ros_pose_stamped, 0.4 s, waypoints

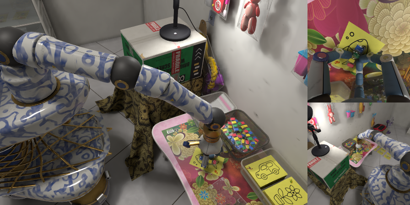R 604 -305 267, 5 -3 -100, 73 69 1, 14, tips 0 -26 134, 7 6 133, -7 6 133. Camera 257 -671 1089, 22 65 -72, 94 -35 -3
pose: {position: {x: 0.6037, y: -0.3053, z: 0.2672}, orientation: {x: 0.397, y: 0.918, z: -0.005, w: 0.030}}
gripper: {position: 0.0137}
thumb: {thumb_x: 0.0000, thumb_y: -0.0262, thumb_z: 0.1342}
index: {index_x: 0.0066, index_y: 0.0062, index_z: 0.1328}
middle: {middle_x: -0.0068, middle_y: 0.0062, middle_z: 0.1330}

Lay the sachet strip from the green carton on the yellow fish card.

pose: {position: {x: 0.6038, y: -0.3054, z: 0.2673}, orientation: {x: 0.397, y: 0.917, z: -0.005, w: 0.031}}
gripper: {position: 0.0231}
thumb: {thumb_x: 0.0000, thumb_y: -0.0262, thumb_z: 0.1331}
index: {index_x: 0.0181, index_y: 0.0107, index_z: 0.1323}
middle: {middle_x: -0.0179, middle_y: 0.0102, middle_z: 0.1325}
